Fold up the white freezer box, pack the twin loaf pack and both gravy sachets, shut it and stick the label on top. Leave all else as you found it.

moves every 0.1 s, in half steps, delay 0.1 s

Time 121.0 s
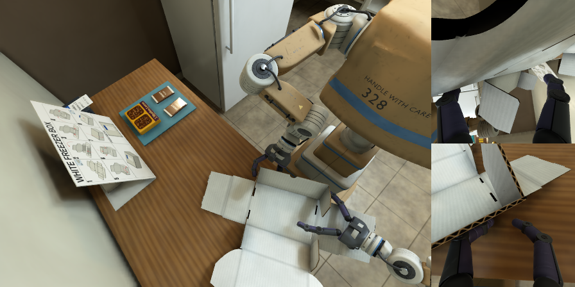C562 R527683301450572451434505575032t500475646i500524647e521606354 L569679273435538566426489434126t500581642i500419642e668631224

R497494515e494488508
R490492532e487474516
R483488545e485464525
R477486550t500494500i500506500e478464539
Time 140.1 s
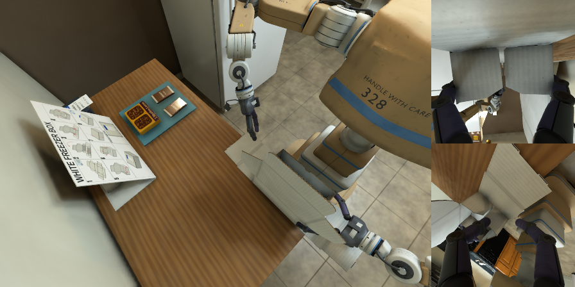C562 R524666341528579445531547583045t500469646i500530647e521597432 L568677274437538568426495433126t500584638i500419640e667631224

R496524555490538446500
R507528549491538448500 Lt500478508i500539509
R518534550492540449500
R524538548492542449500
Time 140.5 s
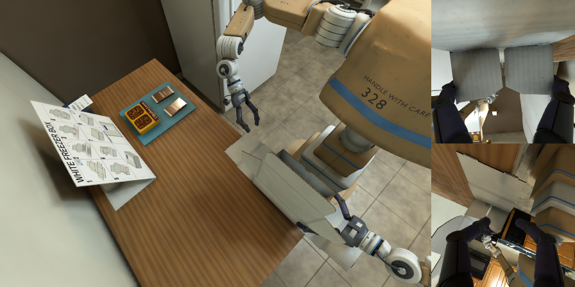C562 R522670352539562431567533567045t500469646i500530647e528603442 L568677274437538568426495433126t500584638i500419640e667631224

R527538545492540452500e530504530
R525534539493536457500e520498518
R520524530495526468500e506496508
R514516520496518480500e501498502
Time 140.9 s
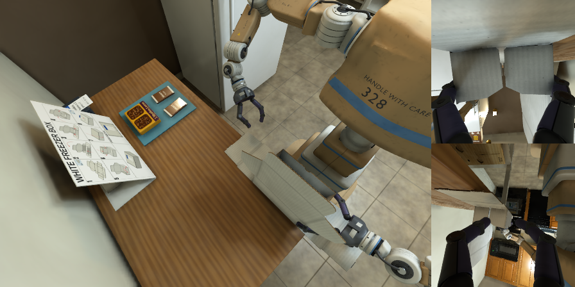C562 R527678361536545418589508544045t500469646i500531647e535605448 L568677274437538568426495433126t500584638i500419640e667631224

R508506509498510491500
hold
hold
R504512499500506500500
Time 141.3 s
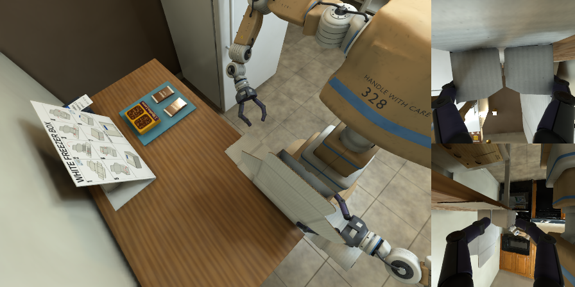C562 R528680363533541415593500536045t500469646i500531647e535605449 L568677274437538568426495433126t500584638i500419640e667631224

R507528499497512500500 L501500502
R510550497497520500500
R512560495497526500500e464530462
R512552495497524500500e471536464 L501500502
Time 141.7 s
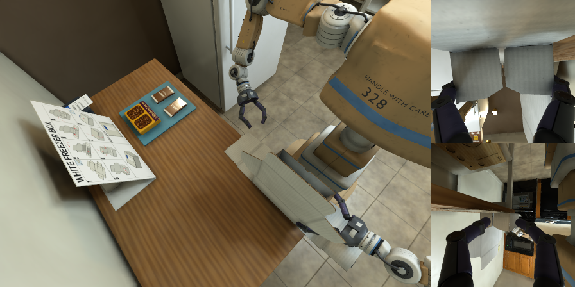C562 R529686363527539412596500529045t500469646i500531647e533606446 L568677275437538568426495433126t500584638i500419640e667631224

R509536495497518500500e483536476 Le494498499
R507520489497512500500e492528484 Li500540509
R503510482
R499504470
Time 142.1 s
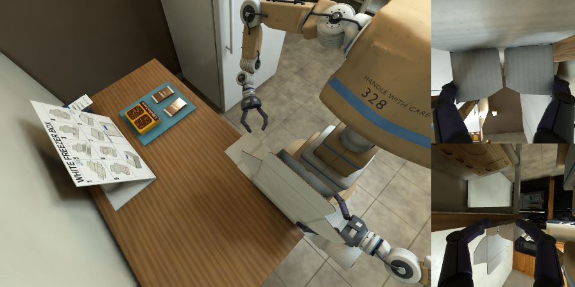C562 R530695361516537409599500517045t500469646i500531647e528613441 L568677275437538568426495433126t500584638i500419640e666630224

R496498464
R497492468
R499486480501498502500e504498505
R500476490503494500500
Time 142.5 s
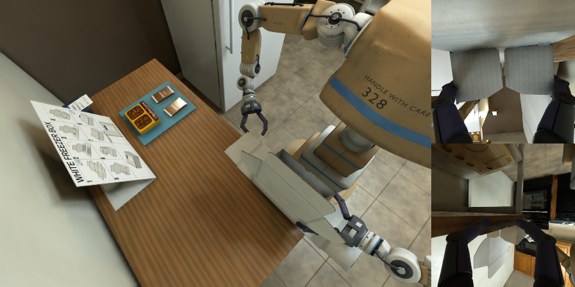C562 R529695355515537408599500516045t500469646i500531647e527615438 L568678275437538568426495433126t500584638i500419640e666630224

R500464497504492502500
R496448495504486502500
R498440494506478501500
R493444488507468502500 Lt500480508i500541509
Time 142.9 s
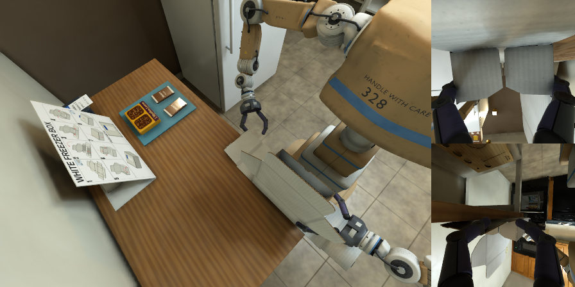C562 R529689354520539410598500521045t500469646i500531647e529610442 L568678275437538568426495433126t500585638i500420640e666630224

R489452480508462504500
R485460476508458504500
R485462476508458504500
R491470479505468503500 Lt500481508i500536509
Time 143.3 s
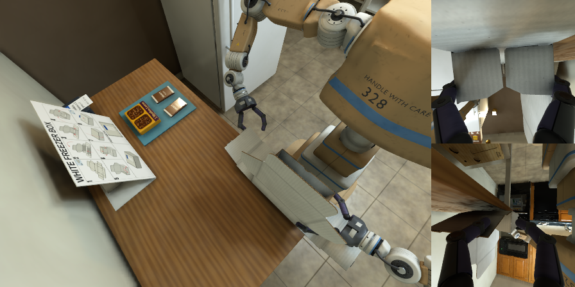C562 R527680351539544419590500544045t500469646i500531647e528607441 L568677275436538567426496433126t500585638i500420640e666630224

R494478484504478502500 Lt500479509i500539509
Lt500481508i500536509
Lt500479509i500539509
R502496499 Lt500486506i500528508
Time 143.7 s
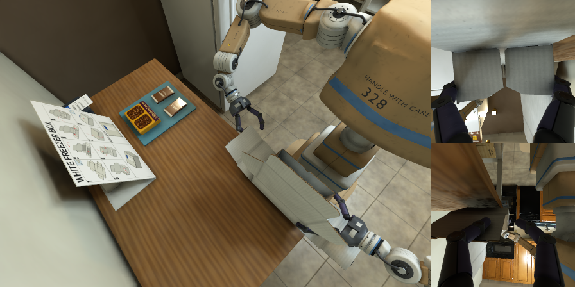C562 R525676348551547428582500558045t500469646i500531647e523608436 L568677274436538567426496433126t500586638i500420641e667630224

Lt500493504i500517507
R503494497498498501500t500495500i500505500 Lt500499502i500507504
R502490496499496506500t500494500 Lt500500501i500502502
R498482491499492511500t500494500 L501500502t500492504i500513505
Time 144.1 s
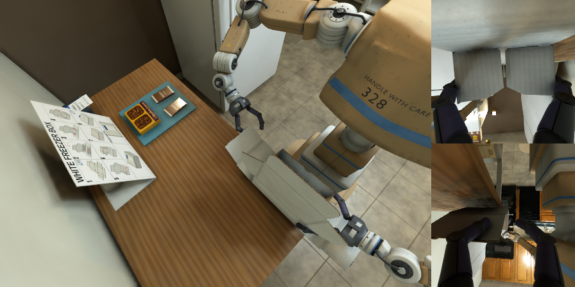C562 R525676348551547428581500558046t500468646i500531647e523608435 L568678275437538568426496433126t500588636i500420641e667630224

R494468487497486521500t500496500 Lt500480509i500529508
R492458481496482529500t500492499i500506500 Lt500475510i500539508
R494456477495480535500t500489499i500508500 Lt500475510i500538508
R498460473492480538500t500490499 Lt500471513i500540511
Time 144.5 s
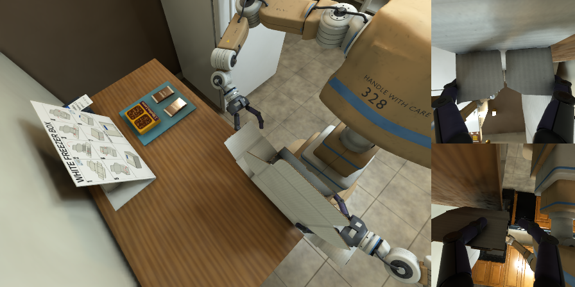C562 R524670346551552432575512565058t500461646i500536647e522606435 L568678274437538567426496433126t500587637i500421641e666630224

R506468469488480539500t500493500 Lt500479511i500528510
R512474467485482538500 Lt500485509i500521509
R516478466485484538500t500498501 Lt500477510i500535511
R516480466484486537500t500498500i500502500 Lt500466512i500553511
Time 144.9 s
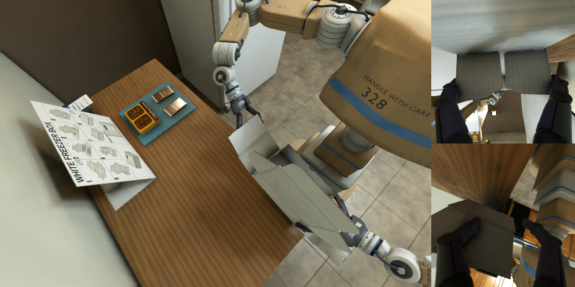C562 R524664340545560433559536572074t500452645i500543647e522604434 L568678274436538567426496433126t500586639i500418641e666631224

R515482465484486537500t500499500 Lt500465512i500555510
R513484466484486534500
R513488471488488526500t500500501
R510492481491492518500t500501501
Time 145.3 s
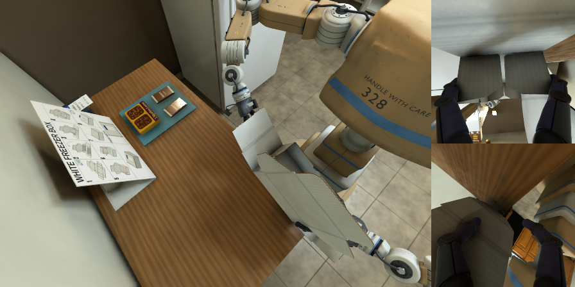C562 R526661333536562431540557572076t500452645i500544647e521604433 L568678275437537568426496433126t500585639i500419641e666631224

hold
Rt500501500
hold
hold
